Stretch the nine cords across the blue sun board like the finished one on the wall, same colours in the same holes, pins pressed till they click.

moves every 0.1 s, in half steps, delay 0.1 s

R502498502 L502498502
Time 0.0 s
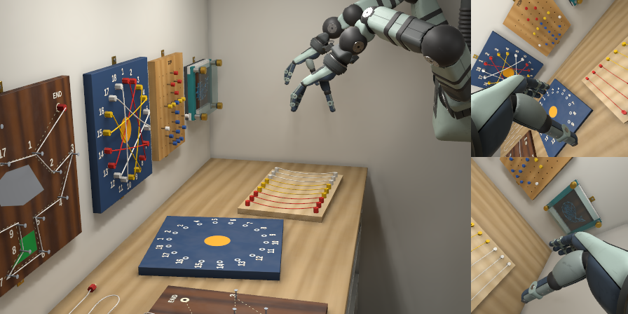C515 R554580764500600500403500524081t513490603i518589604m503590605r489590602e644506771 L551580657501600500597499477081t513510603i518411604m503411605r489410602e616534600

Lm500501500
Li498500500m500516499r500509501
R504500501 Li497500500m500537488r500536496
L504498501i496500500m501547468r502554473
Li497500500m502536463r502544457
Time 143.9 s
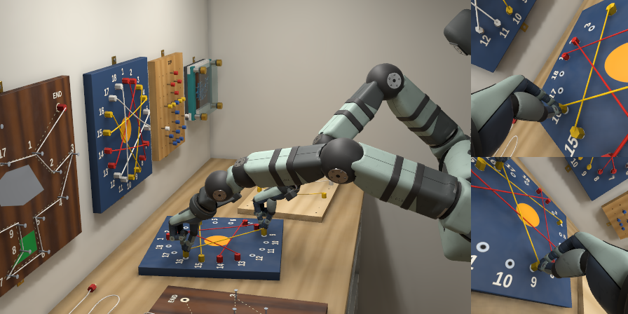C515 R518651629495600503411494545000t512535605i514543606m506536560r492534553e593560635 L469651594495600503589505455000t512466605i514457606m506464561r492466554e554585549

R503516504500502498500 L498512500
R503520504500504498500 L500516500498502500500t500495498
R500522502500510500500 L500522500498510500500
R502520500500518500500 L502524498500518500500
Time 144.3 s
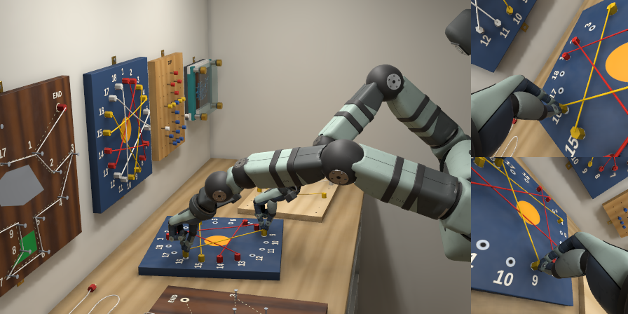C515 R518653629495600503412495547000t512534605i515543605m506536560r492534553e592561634 L469652594495600502589506454000t512466605i515457605m506464559r492465553e554586549

R502522500500528498500 L500520498500528498500
R502524500500534498500e477532481 L500522500498536498500
R502524500500536498500e472538488 L500522500498538498500
R504524499497536496500e473538491 L500522500498536498500t501496499
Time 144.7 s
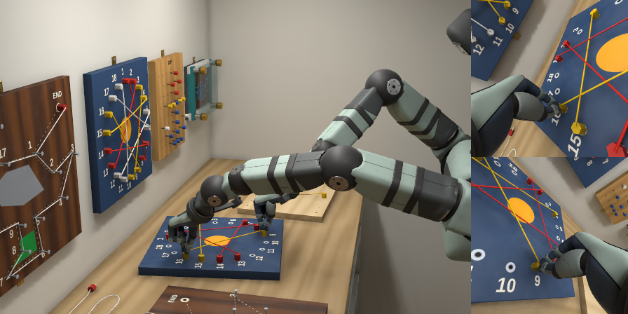C515 R518653629495600504423494564000t510535605i515543606m506536560r492534552e589565631 L469652594495600503577506436000t512465605i514457606m506464559r492465553e552590546

R502522500499530496500e477534491 L500522500498530498500
R502522500500520498500e481528492 L500522500500520498500
R502522500500510498500 L500522500499510496500
hold
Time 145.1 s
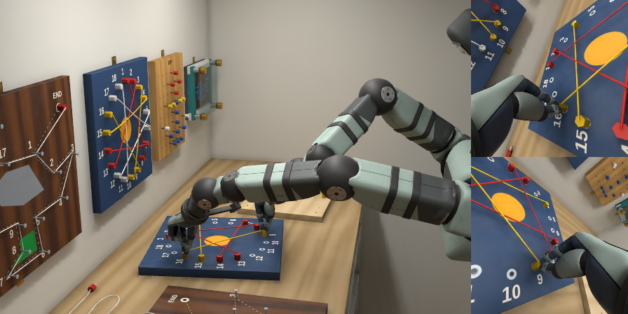C515 R518653629496600504436494577000t509536604i515544606m506536560r492534552e586569629 L469652594495600504564506424000t513465605i514456606m506464559r492465553e551594546

L500522502498502498500
hold
hold
R502518500 L500516502
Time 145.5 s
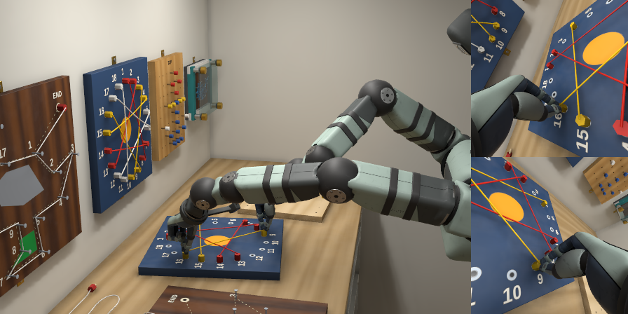C515 R518653629496600504437494577000t509536604i515544606m506536560r492534552e586569629 L469652594495600504563506423000t513465605i514456606m506464559r492465553e551594546

R502510500497500496500 L500510502497500496500
R502494502495500495500 L500496502
R506478501495498495500 L503482506496498497500
R518466498496492497500t503499500i500499500r500500501 L510470517496494497500t500500499i500500499
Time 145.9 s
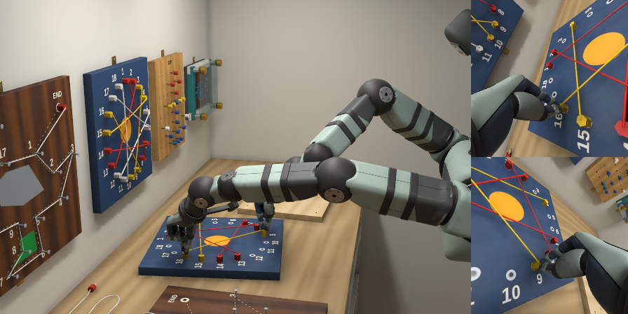C515 R518652629499600502437498577000t511535605i515543605m506536560r492534552e587567631 L468652594498600502564503423000t513467605i515458605m506464559r492465553e551594547

R532462498498486498500t502492500i498509501m500500502r500500502 L522462531496488499500t499507500i498490501m500500502r500501502
R548474500498478500500t502487500i498515500m499500503r500500503 L535472550498478498500t500512499i498485500m500500503
R559488500498472500500t501488500 L545486567500470500500t500512500i498486500r500501502
R563496500500468498500 L551498578500466500500
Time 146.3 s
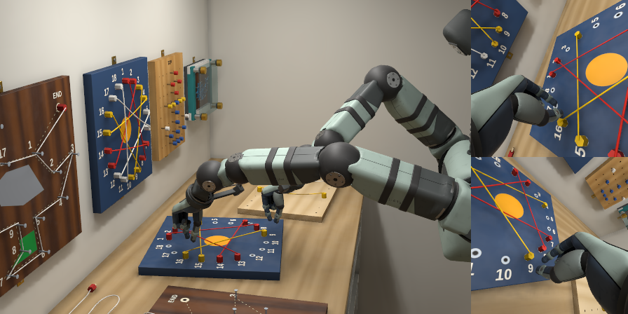C515 R527646628499600500426499567009t513524605i513554606m505536562r492534555e594558637 L474646604499600501575501433009t513476605i513446605m506464562r492466555e555585553

R558500498500466498500 L555500578498466500500
R550500497500470500500 L551500568500470500500
R540500501500476500500 L543500553500476500500e517498540
R526500499500484500500 L531500534500484500500
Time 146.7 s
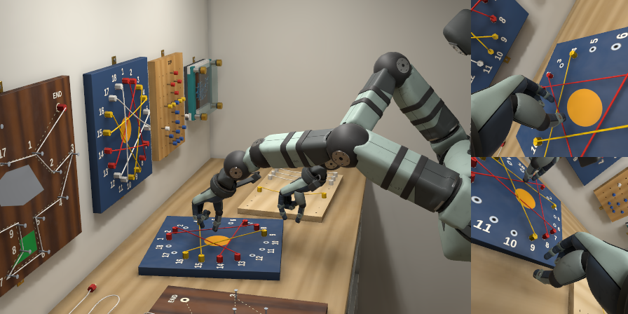C515 R538646628500600500413499549013t513521605i513557605m505536563r492534556e601553645 L484646618499600500587501451014t513480605i512442605m506464562r492467555e560580562

R512500498500490500500 L518500518500490500500
hold
R502500500
hold
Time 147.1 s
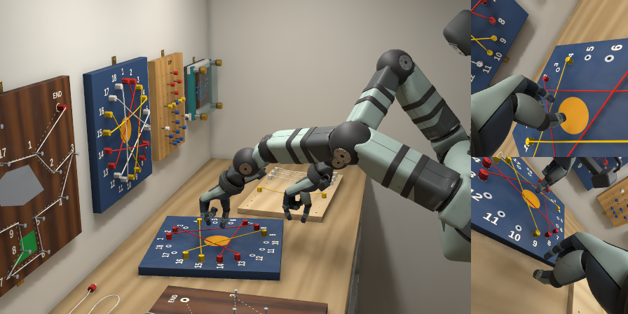C515 R539646628500600500411499545014t513521605i513558605m505536563r492534556e602552646 L486646621499600500589501455014t513480605i512442605m506464562r492467555e561580564

hold
B500496497
B501485488
B503470475
L506500511 B504456464
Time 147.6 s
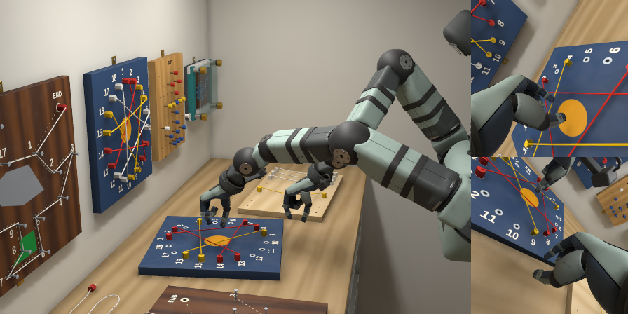C515 R540646633500600501412499547014t513521605i513558605m505536563r492534556e605552654 L487646626499600501588501453014t513480605i512442605m506464562r492467555e561580573

B504447457
B503445455
B503449458
B503460466
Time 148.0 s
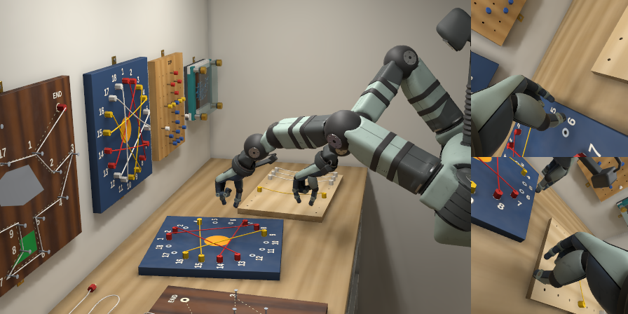C515 R551647670500600500419500558014t513521605i513558605m505536563r492534556e618552681 L498647671499600500582500442014t513480605i512442605m506464562r492467555e565580606

B502474478
B501488490
B503489491
B507478481
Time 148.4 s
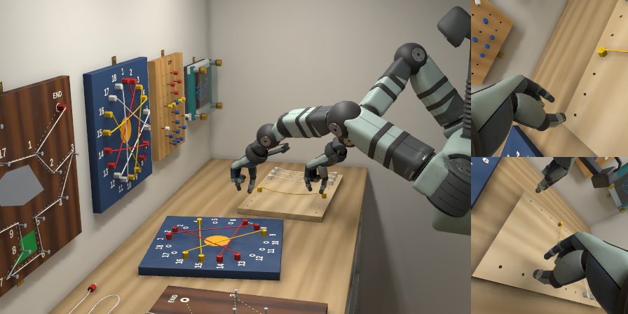C515 R558646685500600500422500563014t513521605i513558605m505536563r492534556e623552690 L505646689499600500578501438014t513480605i512442605m506464562r492467555e567580618

B511462468
B514450459
B515445455
B514447457
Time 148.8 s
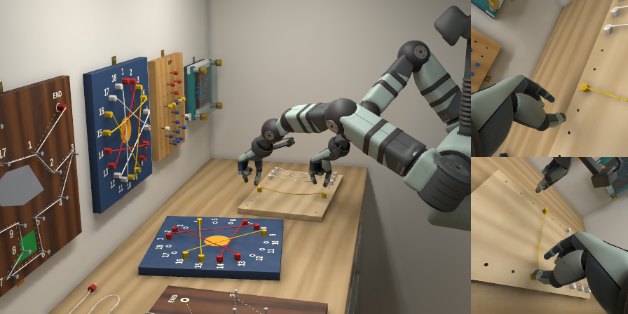C515 R567647711500600500429500570014t513521605i513558605m505536563r492534556e635552714 L515647720499600500572501430014t513480605i512442605m506464562r492467555e571580649

B512457465
R500494486 B508471476
B504487489
hold
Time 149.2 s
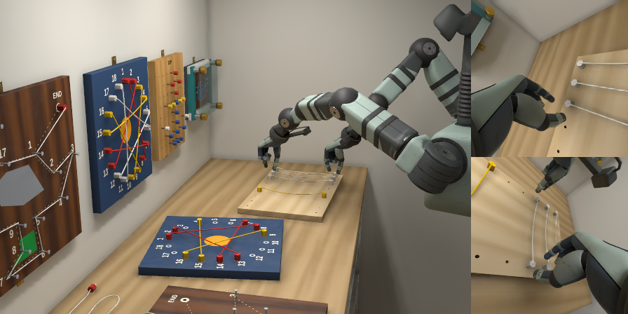C515 R580646737500600500435500576014t513521605i513558605m505536563r492534556e645552729 L529647750499600500565500424014t513480605i512442605m506464562r492467555e576579668

hold
hold
hold
hold
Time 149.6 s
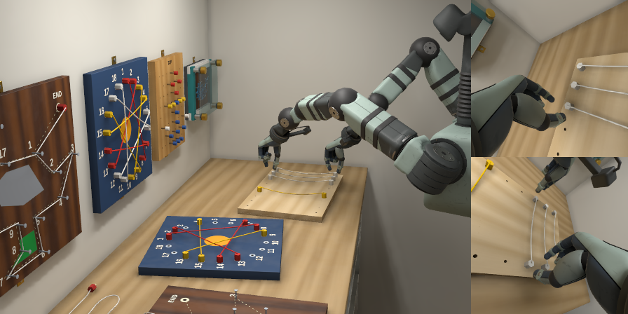C515 R579646735500600501435499576014t513521605i513558605m505536563r492534556e644552728 L527646748499600501565501424014t513480605i512442605m506464562r492467555e575580668

hold
hold
hold
R496502499 L500502500
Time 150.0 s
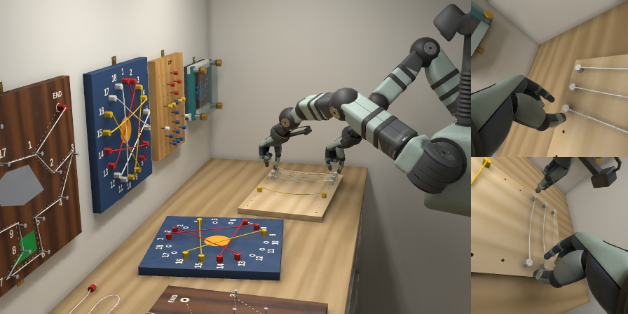C515 R579646736500600500435500576014t513521605i513558605m505536563r492534556e644552729 L528646749499600500565501424014t513480605i512442605m506464562r492467555e575580668

R492508499500498500500 L498506502500498500500
R490520497 L499518504
R490528497500498500500t500504500i500498500 L497526504500498498500t500496500i500502500
R492532499500498500500t500507500i500495500 L498530502t500493500i500505500
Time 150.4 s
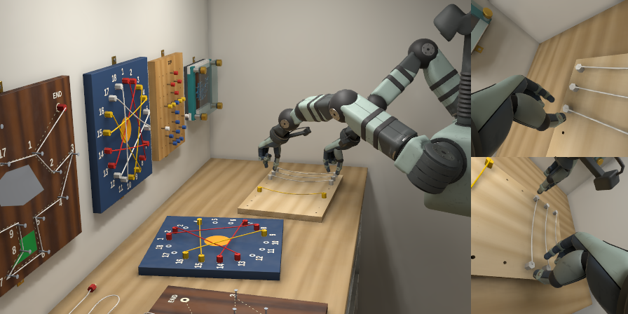C515 R578648736500600500434500576014t513521605i513558605m505536563r492534556e642553729 L527648750499600500566501425014t513480605i512442605m506464562r492467555e576582669

R498532498i500495500 L500530498
R502526498t500506500i500494500 L504524497t500494500i501505500
R504518497t500506500i501494500 L504516497t500494500i501505500
R502508500t500501500i501494500 L502506498t500494500i501505500
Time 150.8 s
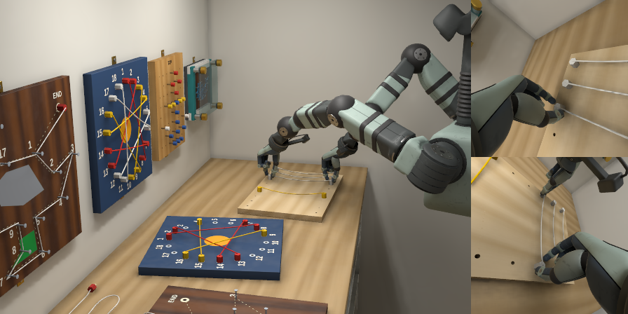C515 R577655735500600500434500575004t513527605i513552606m505536562r492534556e638557729 L527655751500600500566500425004t513472605i513447605m506464562r492467555e575586671

Rt500502499i500496500 Lt500499499
Rt501509498i501493498m500500499r500500499 Lt500492497i500506498
Rt501515496i502488496m501500498r500500497 Lt501487496i501511496m500500498r500500498
Rt501518494i502486494m501500497 Lt501483495i502514495m500500497
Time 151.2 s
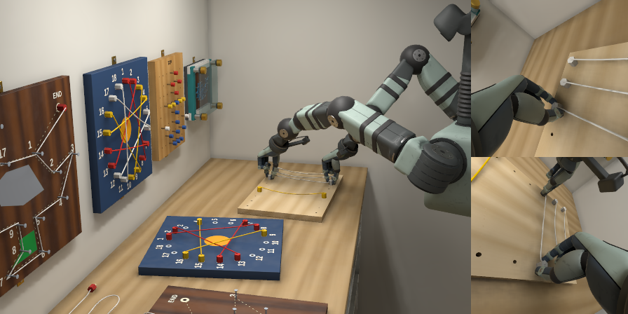C515 R577656736500600500434500575003t513527605i513549606m505536562r492534555e637558729 L527655750500600500566500425002t513471605i513450606m506464562r492467555e575586671

Ri502486494 Lr500500497
Rm500500497r500500498 Lm500500497
Rr500500498 Lm500500497r500500498
Rm500500497r500500498 L500500498r500500498
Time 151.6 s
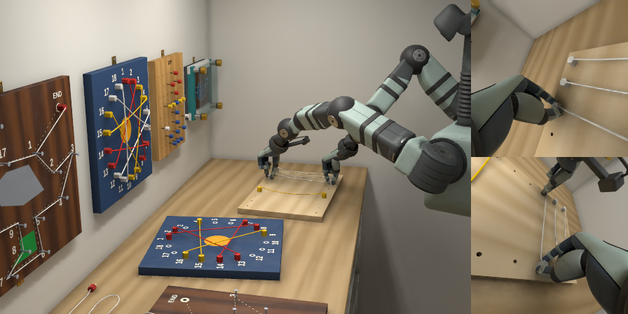C515 R577656735500600500434500575001t512529605i513549606m506536559r492534552e637558729 L527655750500600500566500425001t512470605i513450606m506463559r492467552e575586671

Lm500500497r500500498
Rm500500497r500500498
Lm500500497r500500498
hold
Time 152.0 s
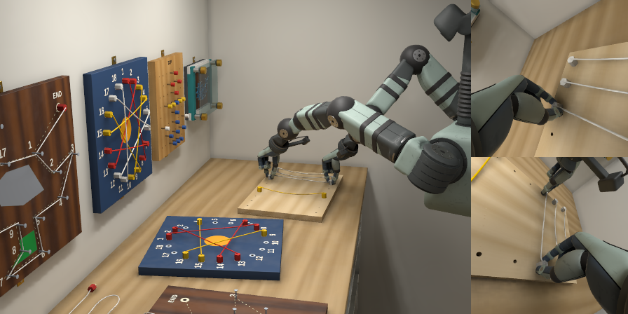C515 R577656735500600500434500575001t512529605i513549606m506536555r492534549e637558729 L527655750500600500566500425001t512470605i513450605m506463555r492467549e574586671

Rm500501498r500501498
R502498500 L500498500m500499498r500499499
R502492500 L500492500
R502480500 L500480498
R502466498m500500499r500501499 L502466498
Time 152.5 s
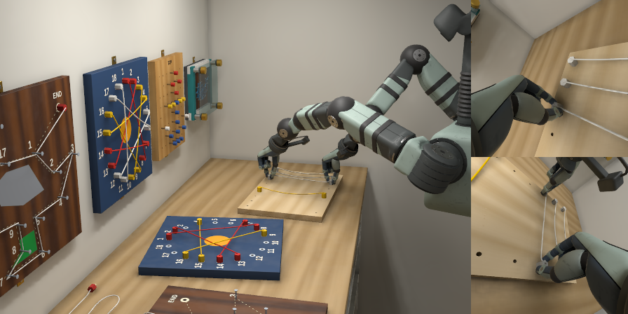C515 R577655736500600500434500575002t512529605i513549606m506537553r492535548e638557729 L527655751500600500566500425002t512470605i513450606m506462553r492466548e575585671

R502454502500498500500 L501456494500498502500r500499499
R503450510500496500500 L496452486500496500500
R503454526500492500500 L490456473500492500500
R502466546500488500500 L484466458500488500500
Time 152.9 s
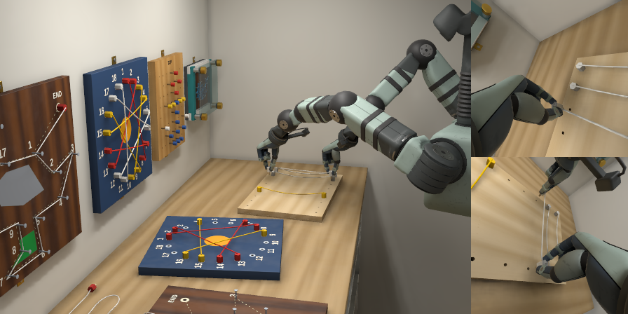C515 R577646737500600500432500574002t512529605i513549606m506537553r492536547e645552730 L526646749500600500568500426001t512470605i513450606m506462552r492465547e576580668

R494478563500484500500 L489480445500484500500
R482488577500482500500 L495490434500482500500
R468496581500480500500 L507496429500480500500
R454498579500478500500 L519498429500478500500
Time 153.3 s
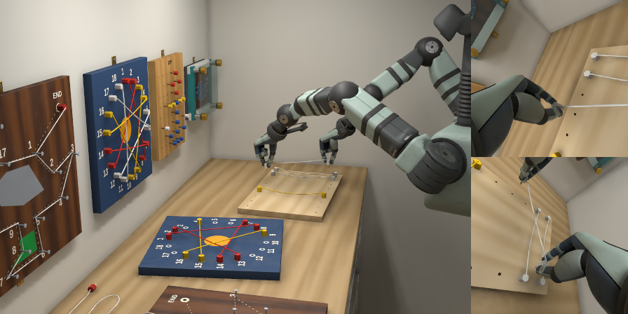C515 R574642752500600500424500565002t512529605i513549606m506537553r492536547e650554740 L524642737500600500576500435001t512470605i513450606m506462552r492465547e573571659

R439498573500478500500 L534500435500478500500
R428498566500478502500 L547500443500480500500
R422498553502480502500 L555500455500480500500
R420498539502480502500 L556498468498482500500
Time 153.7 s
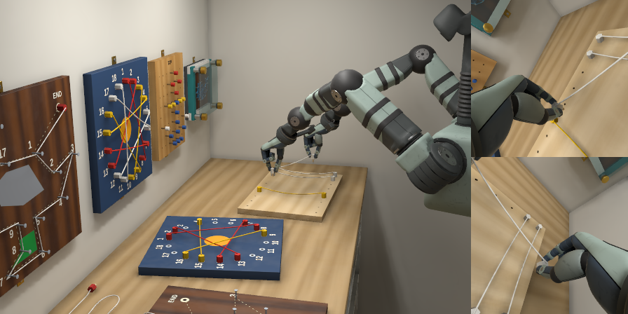C515 R561642767500600500415500553002t512529605i513549606m506537553r492536547e644563746 L531643724500600501585501448001t512470605i513450606m506462552r492465547e575563651

R430498523500484500500 L550498479498484500500e514488502
R449498513500490500500 L539500489500488498500
R468496504500494502500 L526500495500494498500
hold
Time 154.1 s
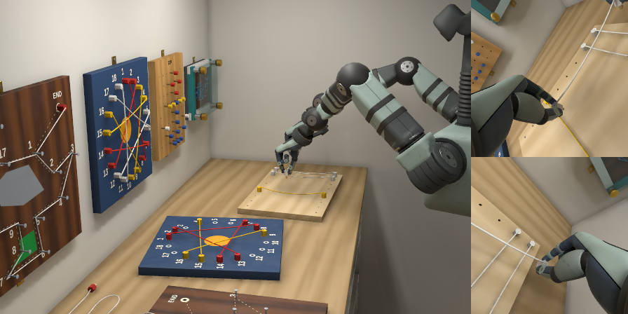C515 R547643772501600500410501544002t512529605i513549606m506537553r492536547e635570745 L540643721500600501590500457001t512470605i513450606m506462552r492465547e578560651

hold
R502500498 L502498500
hold
hold
